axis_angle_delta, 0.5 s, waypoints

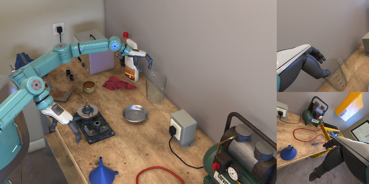R 472 24 361, 0 0 -100, 100 0 0, 96, tips 15 -12 123, 21 106 124, 4 106 125. L 475 764 228, 39 1 -92, -73 -60 -32, 35, tips 15 -22 124, 21 -72 125, 4 -72 125. Camera 1099 -719 1269, -33 73 -60, 91 42 2

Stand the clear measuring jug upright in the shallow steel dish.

right position: 0.0 0.0 0.0
left position: 0.5 0.9 -3.7; rotation: -0.05 -0.55 0.83 5.3; gripper: 3.6; thumb: 0.0 0.1 0.0; index: 0.0 -0.1 0.0; middle: 0.0 0.0 0.0
